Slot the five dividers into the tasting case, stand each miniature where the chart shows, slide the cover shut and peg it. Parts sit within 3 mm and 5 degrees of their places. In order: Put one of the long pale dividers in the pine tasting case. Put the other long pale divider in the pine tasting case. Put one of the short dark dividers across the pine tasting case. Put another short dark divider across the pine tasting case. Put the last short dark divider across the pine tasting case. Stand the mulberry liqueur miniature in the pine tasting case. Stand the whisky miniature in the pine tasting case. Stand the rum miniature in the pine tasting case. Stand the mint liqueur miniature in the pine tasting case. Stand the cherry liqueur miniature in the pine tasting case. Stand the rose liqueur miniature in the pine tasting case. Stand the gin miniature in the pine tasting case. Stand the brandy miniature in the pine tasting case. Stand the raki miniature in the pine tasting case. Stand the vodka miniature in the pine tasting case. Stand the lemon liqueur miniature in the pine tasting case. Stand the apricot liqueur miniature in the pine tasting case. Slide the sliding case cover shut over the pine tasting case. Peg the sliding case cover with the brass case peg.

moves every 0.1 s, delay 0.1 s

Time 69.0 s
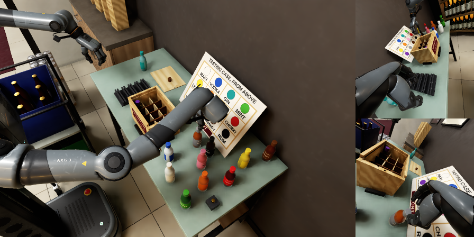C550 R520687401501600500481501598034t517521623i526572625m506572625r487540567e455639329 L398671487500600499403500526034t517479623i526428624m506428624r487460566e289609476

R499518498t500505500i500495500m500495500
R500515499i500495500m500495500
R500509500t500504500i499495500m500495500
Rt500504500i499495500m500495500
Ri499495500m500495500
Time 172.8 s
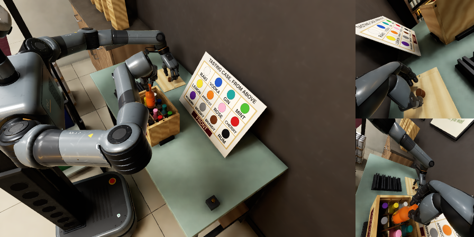C550 R467665434501600502511498599011t517532624i524558624m506560625r486542557e471606320 L488718511500600499431501573037t516480624i526427624m506426624r487460566e393648501

R499511499 L499512500i500504500
R499514500 L499507500t500495500i500504500m500505500
R499518501 Lt500496500i500504500m500505500
R499526501 Lt500496500i500504500m500505500
R499533501e503516505 Lt500496500i500504500m500505500
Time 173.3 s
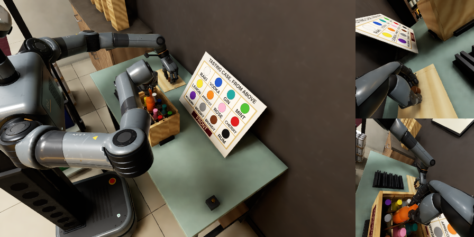C550 R467675435501600502511498599011t517532624i524558624m506560625r486542557e472611321 L487721511500600499431501572022t517472624i525433624m506435624r487460566e394650500

R500536500 Lt500496500i500504500m500505500
R500534500499500500500 Lt500496500i500504500m500505500
R499525500 Lt500501500i500504500m500499500
R499516500 Li500505500
R500511500500501501500 Li500505500
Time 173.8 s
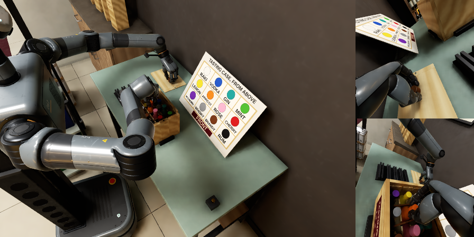C550 R467691435501600500511500599011t517532624i524558624m506560625r486542557e473620323 L487721511500600499431501572017t517472624i525439625m506436625r487460566e394650500

R500509500 Lt500497500i500501500m500501500
R500505500500500500500 Lt501491498i500502499m500504499r500500499
Lt501488497i500503498m500506498r500500497
Lt501489497i500504498
Lt501488496i500505498m500507497r500500497
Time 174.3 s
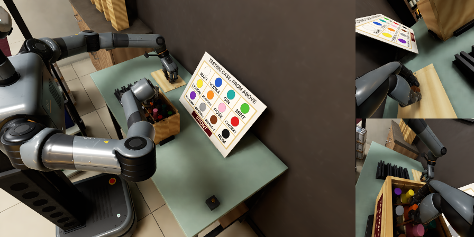C550 R467693435500600500512500599011t517532624i524558624m506560625r486542557e473622324 L487721511500600499431501572013t517469623i525441624m506437625r487460563e394650500

Rt501516495i499493498m500491496 Lt501486496i500506498m500508497r500500497
Rt500506499i500498499m500497499 Lr500500497
Rt500499500i500501500m500501500 Lr500500497
Rt500499500i500501500m500501500 Lr500500497
R500499500t500498500i500502500m500501500 L500498500
R500489500t500498500i500502500m500502500 L500488500r500499498
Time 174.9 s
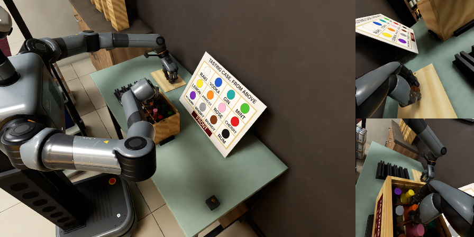C550 R467693435500600500512500599015t516529624i525559625m506562625r486542557e473622324 L487721510500600499431501572012t517468623i525441624m506437625r487460559e393650500

R500478499i500502500 L501475500
R502472495t500494500i501508500m500508500r500499503e498479493 L501462498e492481508
R506473489i501509500m500508499r500498506e496478488 L500453494500499500500t502485495i499507498m500509496r500499499
R515481476500501500500r500498506e493483476 L501449489t502483495m500510496
R522491464500502500500r500499506e489487465 L502451483499499500500t502481493i499508497m500511495r500499499
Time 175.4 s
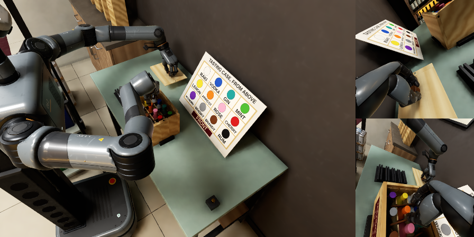C550 R469681431500600500512500599029t516523624i525568625m506570625r487541561e471613317 L487703509500600499431501572012t517468623i525441624m506437624r487458557e389641505

R527497458500503500500r500500504 L504454475499499500500
R529501456500504500500i500501500r500500503 L505459468499499500500
R529504456499504500500 L506465462500498500500
R529506456499503500500m500499500 L506472457
R528507456500503500500 L506480453499499499500
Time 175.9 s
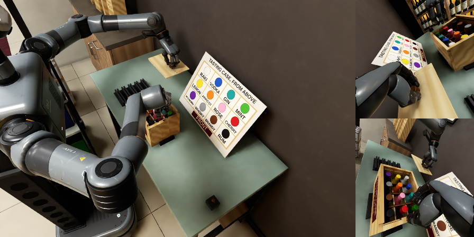C550 R484681408501600500518500598032t516522624i526571625m506571624r487540566e462610297 L490681493500600499429501570012t517468623i525442624m506438624r486457556e386633507

R528507456500504500500 L507486450499499499500e505495499
R529507456499504500500 L507492448499499500500e508496498
R529507456499504500500e483495481 L507495447499499500500
R528507457499504500500e485497484 L507498448499499500500
R529506458500504500500e487498487 L508497448499499499500
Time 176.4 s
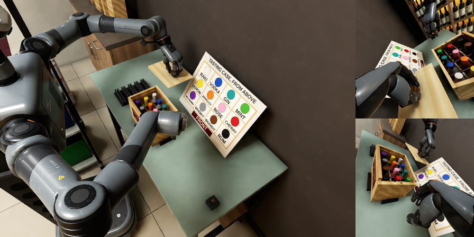C550 R499685383501600500525499597031t516522624i526571625m506570624r487540566e452608285 L493675465500600498427501569012t517468623i525442624m506438624r486457556e391632505

R529507457500504500500e488498489 L507498447
R529507456499504500500 L507498447500499499500
R528507456499504500500 L507498448500498500500
R528508456500503500500 L507498448
R528510457500503500500 L506497447499499499500
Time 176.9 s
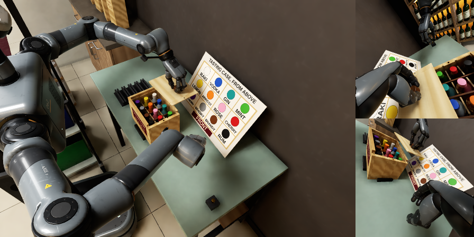C550 R514689359500600500532500595031t516522624i526571625m506570624r487540566e447609280 L496674436500600498425502566011t517468623i525442624m506438624r486457556e404635499

R528512458499504500500 L506498447
R527516459499504500500 L507498448500499499500
R526520461500504499500 L507498449500498499500
R522526466500503499500 L507498448
R518530474499503500500e511513507 L507498448e527499471
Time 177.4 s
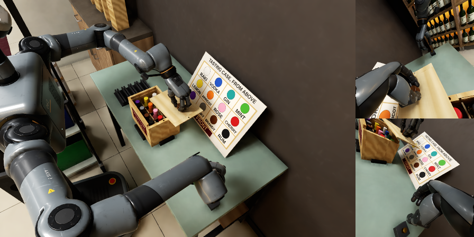C550 R529698336501600500539499592031t516522624i526571625m506570624r487540566e449614280 L499673407502600497424503565011t517468623i525442624m506438624r486457556e418638486

R510528485e510511508 L506500448500499500500e525498469
R504522494e506509505 L506501450e523500467
R500512498 L505503458499499499500e518501471
L503505467
L501511482
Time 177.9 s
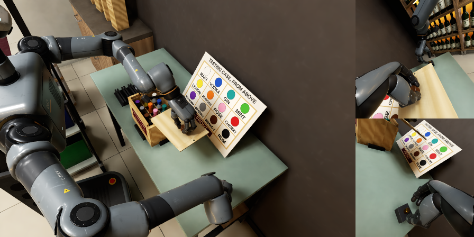C550 R532709330500600500541500591031t516522624i526571625m506570624r487540566e452618283 L502674381501600497423503563011t517468623i525442624m506438624r486457556e429637469

L500514494
L500510500
R500500501
L500500500
hold
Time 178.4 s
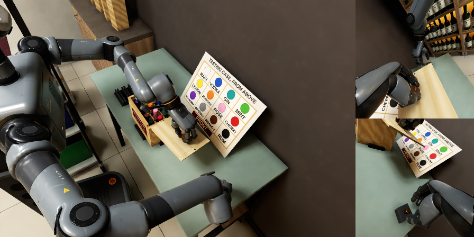C550 R532709331501600499541500591031t516522624i526571625m506570624r487540566e452618283 L503678377502600496423504563011t517468623i525442624m506438624r486457556e430639468

R499498500t500504500i500497500m500498500 L499498501
R498489502t501505499i500498500m500499500 L496492508
R496479505500499500500t501510498i500496499m500496499r500501498 L492486517
R486474517500496500500t500502500i500499500m500499500r500500501 L486484529
R477475528500493500500t500504499i500498499m500498499r500500499 L481487540
